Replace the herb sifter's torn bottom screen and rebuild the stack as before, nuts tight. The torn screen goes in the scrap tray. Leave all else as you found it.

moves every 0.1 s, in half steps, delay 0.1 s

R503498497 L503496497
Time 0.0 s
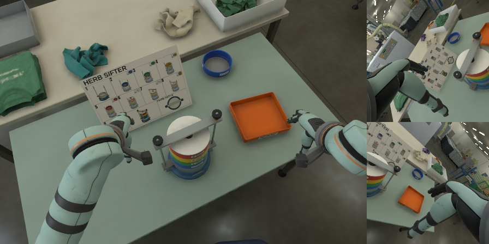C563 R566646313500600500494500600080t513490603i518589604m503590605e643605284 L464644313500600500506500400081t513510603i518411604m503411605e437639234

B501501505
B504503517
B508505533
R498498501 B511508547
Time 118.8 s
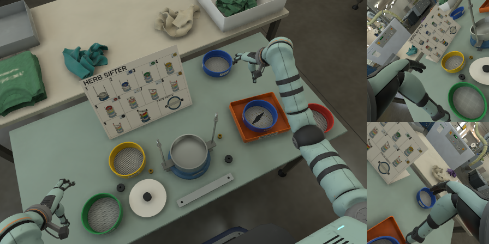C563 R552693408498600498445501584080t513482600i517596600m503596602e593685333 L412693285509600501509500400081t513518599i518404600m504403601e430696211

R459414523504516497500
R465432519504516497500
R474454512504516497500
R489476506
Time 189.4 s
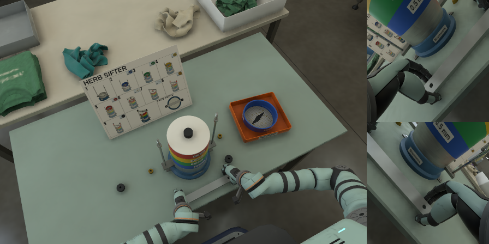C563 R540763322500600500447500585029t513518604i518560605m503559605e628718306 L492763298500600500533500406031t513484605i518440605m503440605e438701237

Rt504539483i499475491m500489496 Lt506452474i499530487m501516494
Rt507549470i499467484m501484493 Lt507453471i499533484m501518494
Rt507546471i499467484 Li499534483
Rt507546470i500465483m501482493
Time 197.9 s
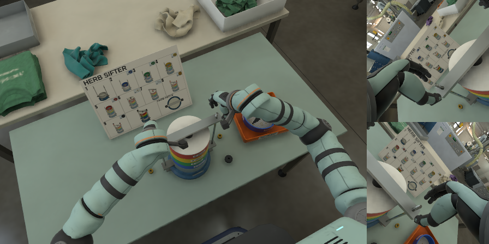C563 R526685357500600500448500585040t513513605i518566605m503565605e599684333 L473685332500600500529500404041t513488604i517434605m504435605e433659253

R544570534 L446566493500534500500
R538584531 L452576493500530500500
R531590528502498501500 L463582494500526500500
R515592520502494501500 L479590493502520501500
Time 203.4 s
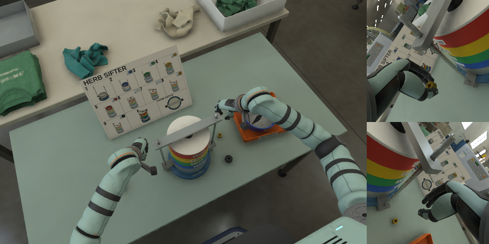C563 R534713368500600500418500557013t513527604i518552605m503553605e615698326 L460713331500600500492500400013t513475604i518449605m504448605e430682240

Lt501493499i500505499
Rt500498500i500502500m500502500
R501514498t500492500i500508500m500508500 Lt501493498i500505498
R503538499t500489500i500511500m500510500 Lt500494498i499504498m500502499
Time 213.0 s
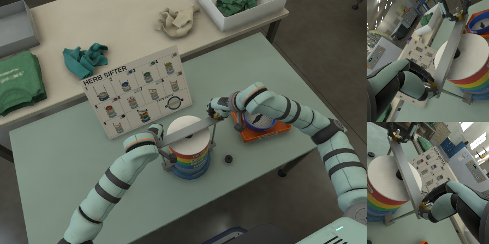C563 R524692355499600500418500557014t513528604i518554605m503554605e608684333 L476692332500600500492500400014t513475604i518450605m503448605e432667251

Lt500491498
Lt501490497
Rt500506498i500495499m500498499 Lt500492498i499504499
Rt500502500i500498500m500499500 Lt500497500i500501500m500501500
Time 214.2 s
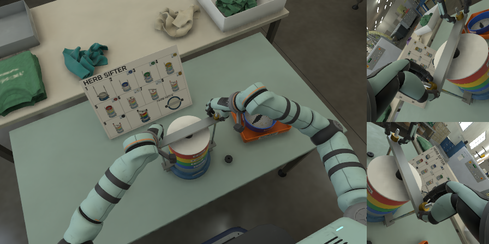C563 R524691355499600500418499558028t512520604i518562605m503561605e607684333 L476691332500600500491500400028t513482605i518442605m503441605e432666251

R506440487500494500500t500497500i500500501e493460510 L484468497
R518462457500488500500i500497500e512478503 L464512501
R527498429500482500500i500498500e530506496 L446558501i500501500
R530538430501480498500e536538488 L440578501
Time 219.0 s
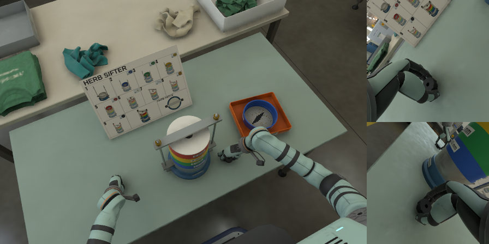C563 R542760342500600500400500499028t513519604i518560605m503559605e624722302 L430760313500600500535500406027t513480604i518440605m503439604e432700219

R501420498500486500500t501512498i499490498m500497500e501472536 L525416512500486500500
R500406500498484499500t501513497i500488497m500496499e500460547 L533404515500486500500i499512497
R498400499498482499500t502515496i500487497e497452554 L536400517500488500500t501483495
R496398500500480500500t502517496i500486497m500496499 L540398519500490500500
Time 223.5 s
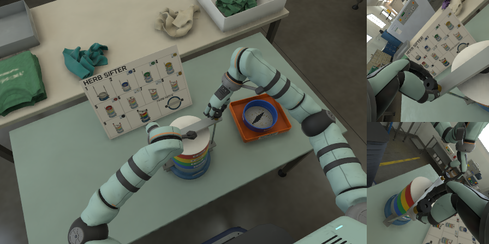C563 R524687356500600500415500447027t512519604i518559605m504558605e597673336 L476687333500600500553500415027t514481604i518441605m503441605e440665261

R502498496500584500500t503521494i499484496m500494498e546524495 L500498496500576500500t500478493i499513496m500506498e492560474
R501498498500600500500t504524493i499483495m500493498 L499498497500588500500t500476492i499515496m501507498
R501498498500604500500t505526491i499481494m500492497e540500499 L497498496500592500500t500475491i499516495m501508497
R501498498500606500500 L496498498502592501500
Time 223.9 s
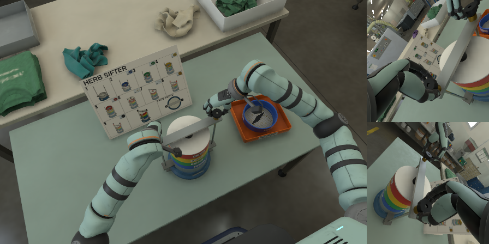C563 R524687355501600500400501509027t512519604i517559605m503558605e607677335 L476687332500600499496499400026t515480604i518441605m503441605e438676256

R501498498500606500500e509470504 L498498499501592498500t499476492e515526509
R501498498502606501500 L498498499501592498500
R501498498502606501500 L497498501500594500500
R501498498500606500500 L500498500500594500500
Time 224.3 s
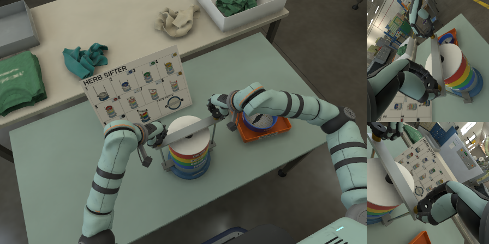C563 R524687355500600500438501578026t513520604i517559605m503558604e610670336 L476687332500600500433500426026t515480604i518441605m504441604e440682257

R501498498500608500500 L500498500500592500500
R500498500502600501500 L499498502500592500500e540462552
R502496501503562499500 L502496501500592500500
R503496499501522498500 L502496501502586501500
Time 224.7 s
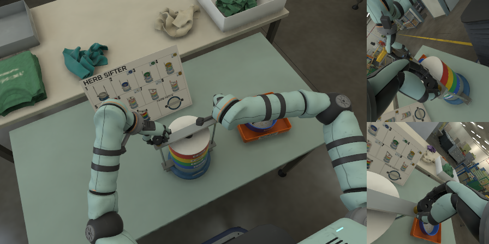C563 R524687355500600500510500600026t513520604i517559605m503558604e597651337 L476687332500600500400500496026t515480604i518442605m504441604e448672268

L503496504502554501500t497476492
L504496502500520500500
hold
hold
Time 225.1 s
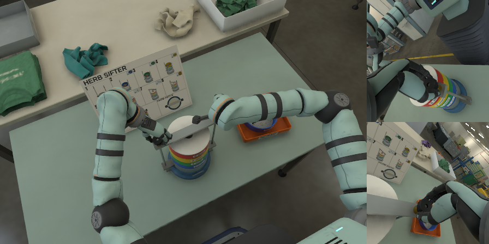C563 R524687355500600500512500599026t513520604i517559605m503558604e596650337 L475687332500600500402500520026t515480604i518441605m504441604e451668272

R503498499500498500500t502519494i500485496m500495498 Lt497481494i499512496m500506498
R503498499500492500500t501507499i500495499m500498500 L504496502500494500500t499494498i500504499m500502499
R503498499500470500500t500499500i500501500m500501500 L504496502500468500500t500501500i500499500m500499500
R501498498500442500500t500499500e535566505 L504498502500440500500t500501500i500499500m500499500
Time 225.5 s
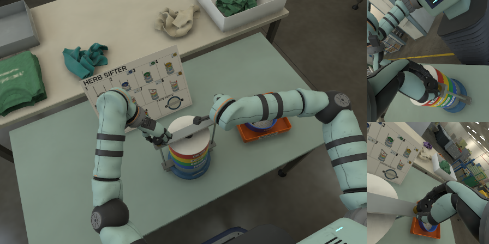C563 R524687355500600500505500600028t513519604i517560605m503559605e597650337 L476687332500600500401500515028t515481604i518441605m504440604e451668272

R501498498500416500500t500499500i500502500m500502500 L503498499500416500500t500501500i500498500m500498500e469554461
R501498498500400500500t500498500i500502500m500503500 L501496498502400501500t500501500i500498500m500497500
R503498499500392500500t500495500i500504500m500505500 L502496496502394501500t500505500i500496500m500496500
R505496498499390502500t499495500i500503500 L503496495501392498500t499504500e472528456
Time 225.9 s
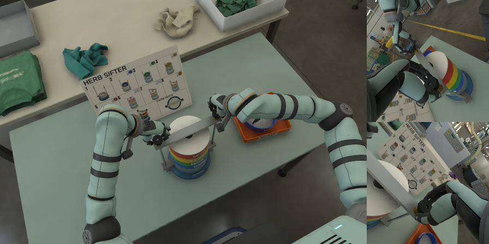C563 R524687355501600500435501576034t513516604i517563606m503562605e609669337 L476687332499600499419499441034t515484604i518438605m504437605e442679260

R503496499499392502500t499497500m501502500e510554489 L502496496501392498500i499498500
R502498501499392502500 L501498498500392500500t499500500m500499501
R500500500499392502500t500501500 L500498500500392500500t499499500e486474496
R500498500500392500500 L500498500502392501500t499499500
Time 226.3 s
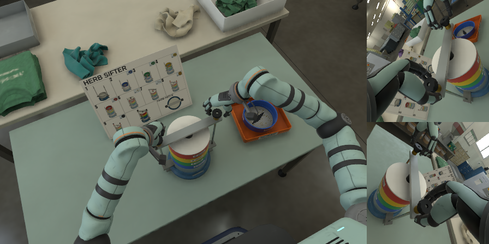C563 R525687355501600500401501513039t513513604i517565606m504564605e610676335 L476687332500600499479499402039t514487604i518436605m504435605e438679255

R500498500500392500500 L501496498502392501500
R501496498502392501500 L501494498501392498500
R502496496502392501500 L504496497501392498500
R502496496500400500500 L504496497500400500500
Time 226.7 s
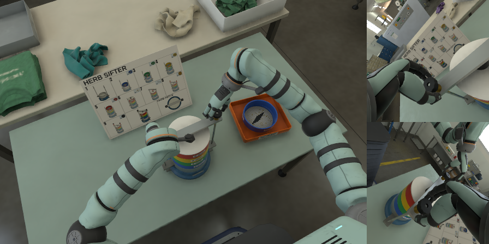C563 R524687356500600500424500435038t513514604i517565606m504564605e598673336 L476687332501600499558499419038t513486604i518436605m504435606e438667260

R501496498500438500500 L501494498502438501500e530442530
R501496498503478499500 L499492497502478501500
hold
hold
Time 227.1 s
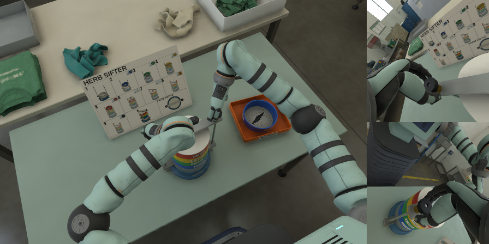C563 R524687356499600500454500411038t513514604i517565606m504564605e587665335 L476687332500600500584500446038t513486604i518436605m504435606e444653266

hold
hold
R501498498500502500500t500506500i500494500m500495501 Lt500494500i500505501m500506500
Rt500511500i500488500m500490501 L501498498500502500500t500489500i500510501m500512500
R502496496500502500500t500509500i500491500m500492500 Lt500489500i500511500e500498500
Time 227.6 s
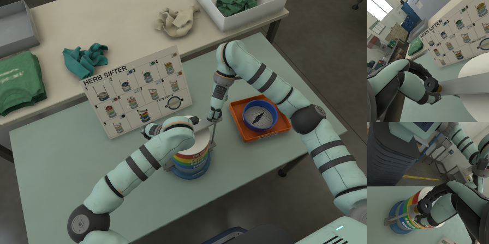C563 R524687356500600500453500411037t513514604i517564606m504564605e587665335 L476687332500600500584500446037t513485604i518436605m504436606e444653266

R502496496500506500500t500505499i500497499m500500499 L502496496500506500500t500495499i500502499m500500499
R502498496500530500500t501515496i500491497m500499498e515524500 L502498496500530500500t501485496i500507497m500501498e483524490
R504498497500558500500t503524491i500485495m500496497 L502498496500558500500t502475491i499513495m500505496
R502496496500584500500t504524491m500494497 L502498496500582500500t502475491i499515495m500507497
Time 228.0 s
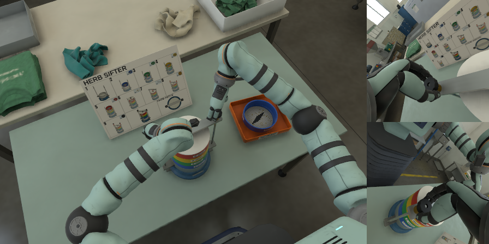C563 R524687356500600500444500417028t512519605i518561606m504560605e589668336 L476687332500600500578500437029t513481605i518440605m503440605e442654264

R502496496500600500500t505526491i499481494m500490497 L501496498500600500500t502474491i499518495m500510497
R502494496499606502500e566536495 L499496497500608500500m501510497
R499494497501608503500 L498496499503608499500
R501494498501610503500 L498496499503608499500t501474491e502554486
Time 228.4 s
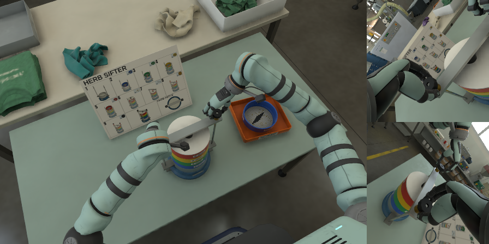C563 R524687356501600500401501484026t512520604i518560605m503559604e607677335 L476688332500600499507499400026t514480604i517441605m503442605e435673254

R502494496499608502500 L500496500501610498500
R501496498499608502500e509470504 L500496500501610498500
R501496498499608502500 L501494498501608498500
R501494498500608500500 L501494498501608498500e540488552
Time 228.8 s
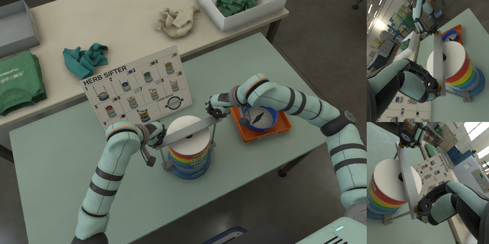C563 R524687355501600500416501554026t512520604i518559605m503558605e611673336 L476688332500600499438499421026t515480604i517441605m503442605e437678255

R499494497500608500500 L503494499501610498500
R499494497502608501500 L503494499500610500500
R501494498502602501500 L503494499500602500500t499474491
R501494498502564501500 L503494499502562501500
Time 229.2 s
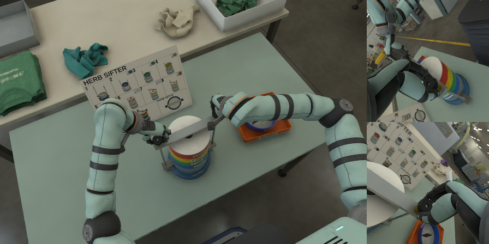C563 R524688355500600499483501599026t512520604i518559605m503558605e602657337 L475688332500600500400500492026t515480604i517441605m503442605e446672267

L503492499502520501500
R503494499
Rt505527491m501493498
Rt504521494i499486497m500495499 Lt498480494i500513496m500507498
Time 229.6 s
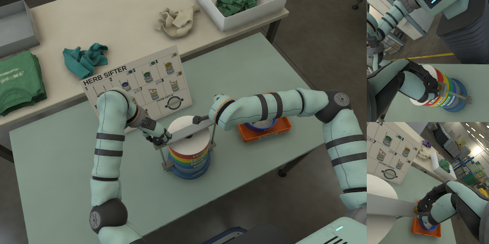C563 R524687355500600500511500599026t512520604i518559605m503558605e597650337 L475688332500600501402500520026t515479604i518441605m503441605e450667271

Rt501507498i500495499m500498499 L504494500t499493498i500505499m500502499
R501496498500494500500t500499500i500501500m500501500 L504494500498494499500t500501500i500499500m500499500
R501496498500470500500i500501500e515540505 L504494497498470499500t500501500m500499500
R501496498500442500500t500498500i500502500m500502500 L504496497500442500500t500501500i499498500m500498500
R501498498500416500500i500502500m500502500 L503496499500416500500t500501500i499498500m500498500
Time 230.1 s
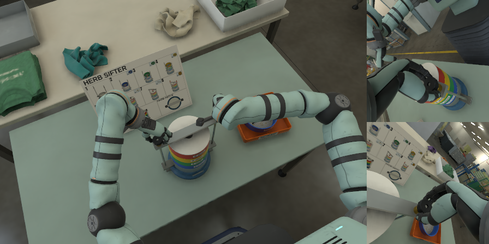C563 R524687355500600500495500600030t513518604i518561606m503560605e598653337 L476687332500600500400500504030t514482605i518439606m503440605e449668270

R504498497500398500500t499495500i500505500m500505500 L502496496500398500500t500505500i500495500m500495500e462546449
R505496498500392500500i500503500m500504500 L502496496500392500500i500496500m500496500
R504496497500392500500t500497500e529564489 L502496496501392498500t499503500i501498500
R501500498499392502500i499500500 L502498496501392498500
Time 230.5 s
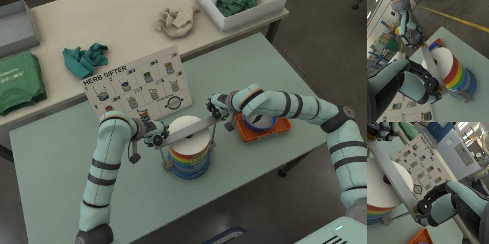C563 R525687355501600500420501561039t512513604i518565606m503564605e610672336 L476687332500600500433499426039t514487605i517435606m503435605e438677256

R500500500499392502500t501501500 L501498498500392500500t499499500e481486480
R500498500499390502500 L500498500500392500500
R500498500500390500500e449506501 L500498500502392501500
R501496498502392501500 L501496498502392501500
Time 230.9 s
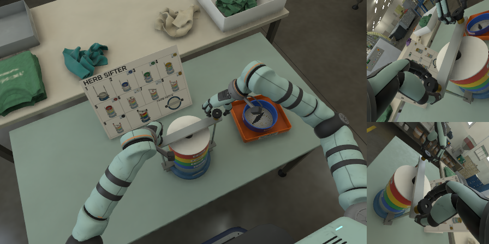C563 R524687355501600499400501492038t513514604i517565606m503565605e608676335 L476688332500600499500499400039t513486605i518435606m503435605e435673254

R502496496502392501500 L502494496501392498500
R502498496500392500500 L502494496501392498500
R501496498501400498500 L501496498500400500500
R500494500503438499500 L501494498499438502500e537448535
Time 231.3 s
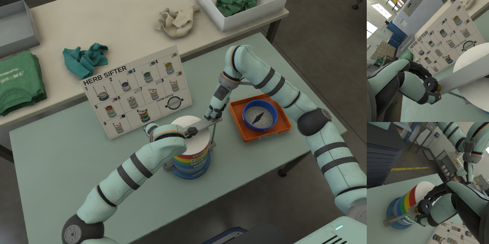C563 R525687355499600499438499421038t513514604i517565606m503565605e593671336 L476688332501600500573499431038t513486605i518435606m503435605e439658262

L502494496499478502500
hold
R502498496501500498500 L502496496500500500500
R502498496
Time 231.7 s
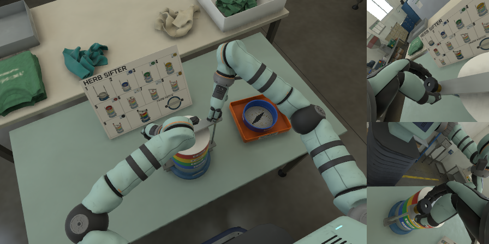C563 R524687356500600500454500411038t513514604i517565606m503565605e587665335 L476687332500600500584500446038t513486605i518435606m503435605e444650266

hold
Rt500503500i500496500m500498500 Lt500497500i500504500m500503500
Rt500508500i500491500m500492500 Lt500491500i500509500m500509500
R502498496500502500500t500512500i500489500m500488500 L502498496500502500500t500495500i500506500m500505500
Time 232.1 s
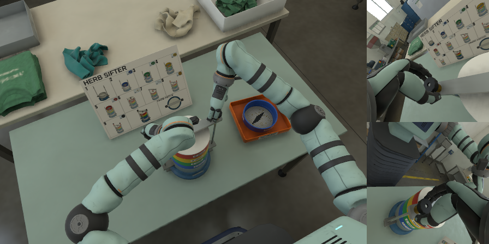C563 R524687356500600500454500411036t513515604i517563606m503564605e587665335 L476687332500600500584500446036t513485605i518437606m503436605e444650266

Rt500506499i500496499m500499500 Lt500491498i499505498m500503499
R501498498500506500500t501513497i500492497m500500499 L501498498500506500500t501483495i499510497m500503498
R503498499500530500500t502522493i500486495m501498498 L501498498500530500500t502474491i499517495m500507497
R502496496500558500500t503524492i499484495m501494497 L501496498500558500500
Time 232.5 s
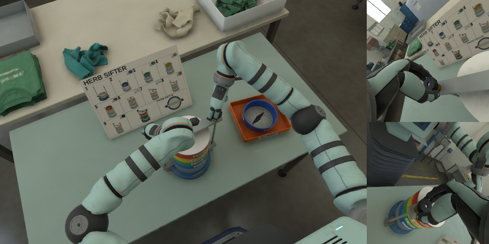C563 R524687356500600500449500414028t512519604i518560605m503560605e587666335 L476688332500600500581500441027t513480604i518440605m503440605e443651265

R500496496502582501500t504525491i499480494m501491497e557548500 L501496498500582500500t502474492i499517495m501508498
R502496496502600501500 L499496497500600500500
R502496496499608502500 L499496497503608499500t503475491e479582459
R501494498499608502500t505525491m500492498 L499496497503610499500t502474491i500517495
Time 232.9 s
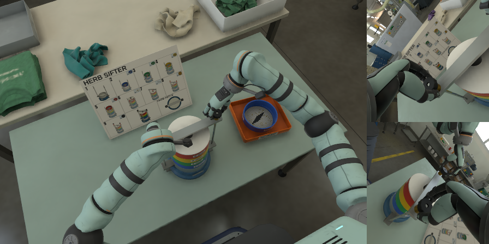C563 R524688356501600501407501464026t511521604i518560605m504559604e600675336 L476688332500600498528499404026t513480604i517441605m503441605e437666258

R501494498499608502500e545502499 L498496499503608499500
R502496496501608503500 L500496500501608498500e513536506
R502496496501608503500 L500496500500610500500
R499494497499608502500 L500496500501610498500
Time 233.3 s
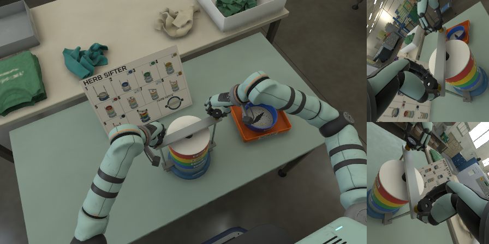C563 R525688355501600500411500545026t512521604i519560605m504559605e611675336 L476688332500600499447499415026t514480604i518441605m504441605e436677254

R499494497500608500500e464446510 L502496501501608498500
R499494497500608500500 L503494499501608498500
R499496497500608500500 L503494499501610498500
R501494498501602498500t507526491 L503494499500602500500
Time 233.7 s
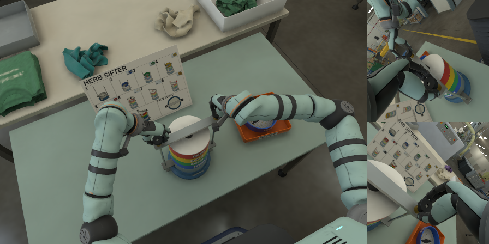C563 R524688355500600499473501596026t511520604i518559605m504559605e606663337 L475688332500600500402500481026t514480604i518441605m504441605e443674263

R500492500503564499500 L503494499500564500500
R500492500503522499500
R503494499
L503494499500500500500
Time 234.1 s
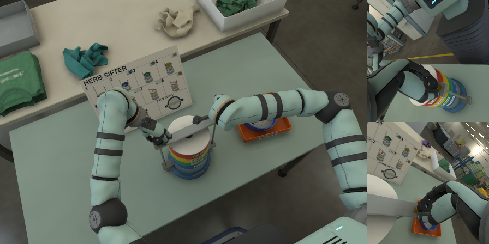C563 R524688355499600500512500599026t512520604i518559605m504558605e597650337 L475688332500600500402500520026t514480604i518441605m504441605e450666271

Rt505520494i499486496m500495498 Lt500481494i499513496m500506498
Rt501507499i499495499m500498500 Lt500493498i500505499m500502499
R500496500500492500500t499500500i500501500m500501500 L504494497500494500500t500501500i500499500m500499500
R501496498500468500500t500499500i500501500m500502500 L504494497500468500500t500501500i500499500m500499500e490524489
R501496498499442497500t500499500i500502500m500502500 L503496499500440500500t500501500i500498500m500498500
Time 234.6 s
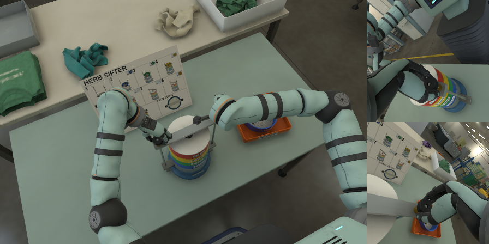C563 R524687355499600500506500600029t512518605i518560605m503559605e599653337 L476687332500600500401500515029t514482604i519440605m503440605e449669270

R501498498499416497500t500498500i500502500m500503500e546582501 L501498498500416500500t500501500i500498500m500497500
R502498496500398500500t499495499i500505500m500505500 L502498496500400500500t500505500i500495500m500495500
R505498498501392503500i500503500 L502496496500394500500i499496500m500497500
R504498500500392500500t500497500m500502500e531564490 L502496496501392498500t499503500i499498500m500498500e467518454
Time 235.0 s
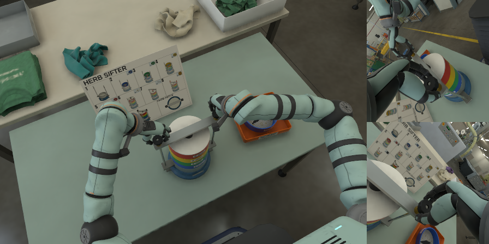C563 R524687355501600500443501582036t512515604i518564605m503563605e610669337 L475688332499600499413499450036t514485605i519436606m503437605e440677259

R503498499500392500500t501500500 L502498496501392498500
R501498498499392502500 L501498498503392499500e481486480
R500498500499392502500 L501496498502392501500
R500498500500392500500e447506500 L501496498500392500500
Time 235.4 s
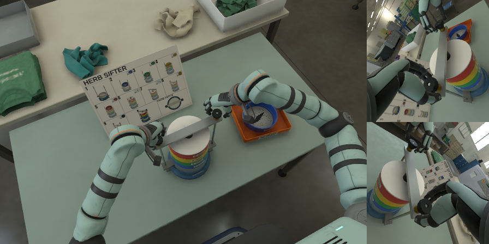C563 R525687355501600500403501523039t513513604i518565605m503564605e610676335 L476688332500600500469500405039t513487604i518435606m503436605e435676253

R501496498500390500500 L501496498501392498500
R502496496500390500500 L503496499501392498500t500499500e527438546
R502498496503392499500 L504496497500392500500
R501496498503400499500 L501496498499398502500
